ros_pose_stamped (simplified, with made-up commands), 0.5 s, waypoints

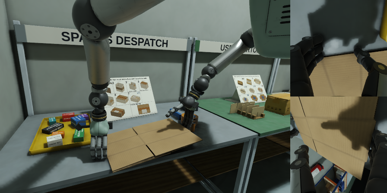R 464 -154 915, 18 54 -82, -26 -78 -57, 126, tips 0 -76 145, 23 74 147, 0 74 146, -23 74 146. L 589 233 838, 0 1 -100, 84 -54 0, 65, tips 0 42 145, 23 -41 146, 0 -41 146, -23 -41 147. Base. Camera 17 515 1247, 70 -67 -25, -68 -73 3
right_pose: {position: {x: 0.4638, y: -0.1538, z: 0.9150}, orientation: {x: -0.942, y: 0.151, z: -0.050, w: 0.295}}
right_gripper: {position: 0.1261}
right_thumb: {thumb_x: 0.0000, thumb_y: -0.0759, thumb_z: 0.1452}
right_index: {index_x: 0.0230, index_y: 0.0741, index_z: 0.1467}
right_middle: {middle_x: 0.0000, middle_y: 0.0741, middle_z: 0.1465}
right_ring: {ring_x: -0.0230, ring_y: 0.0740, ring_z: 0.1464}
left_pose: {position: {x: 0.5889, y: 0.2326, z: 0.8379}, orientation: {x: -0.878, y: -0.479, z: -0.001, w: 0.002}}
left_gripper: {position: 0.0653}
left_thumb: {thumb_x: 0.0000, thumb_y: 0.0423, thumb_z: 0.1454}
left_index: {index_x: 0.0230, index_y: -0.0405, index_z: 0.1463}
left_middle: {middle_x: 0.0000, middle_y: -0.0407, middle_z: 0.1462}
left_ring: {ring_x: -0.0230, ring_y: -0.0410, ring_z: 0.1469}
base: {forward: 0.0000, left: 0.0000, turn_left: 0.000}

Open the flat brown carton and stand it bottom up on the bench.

right_pose: {position: {x: 0.4684, y: -0.1383, z: 0.9462}, orientation: {x: -0.949, y: 0.153, z: -0.047, w: 0.273}}
right_gripper: {position: 0.1178}
right_thumb: {thumb_x: 0.0000, thumb_y: -0.0757, thumb_z: 0.1452}
right_index: {index_x: 0.0230, index_y: 0.0693, index_z: 0.1488}
right_middle: {middle_x: 0.0000, middle_y: 0.0694, middle_z: 0.1481}
right_ring: {ring_x: -0.0230, ring_y: 0.0693, ring_z: 0.1481}
left_pose: {position: {x: 0.5879, y: 0.2291, z: 0.8365}, orientation: {x: -0.880, y: -0.476, z: 0.000, w: 0.000}}
left_gripper: {position: 0.0670}
left_thumb: {thumb_x: 0.0000, thumb_y: 0.0443, thumb_z: 0.1452}
left_index: {index_x: 0.0230, index_y: -0.0410, index_z: 0.1470}
left_middle: {middle_x: 0.0000, middle_y: -0.0408, middle_z: 0.1461}
left_ring: {ring_x: -0.0230, ring_y: -0.0383, ring_z: 0.1474}
